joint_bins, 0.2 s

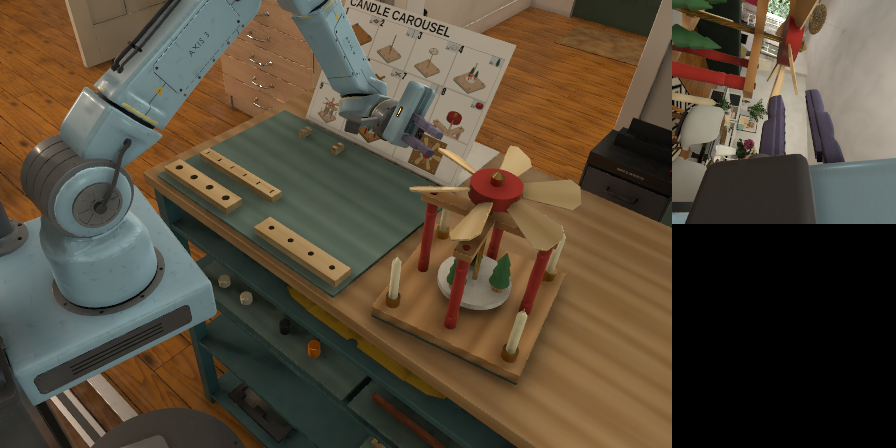R joints -7 49 -8 106 -117 110 -2, 544 -180 214, -11 -99 5, 50 -2 87, 19. Torso joints 586. Base. Camera -30 -710 710, 45 61 -65, 81 -59 1

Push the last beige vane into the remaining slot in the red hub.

117 126 130 127 133 139 120 67 128 128 128 128
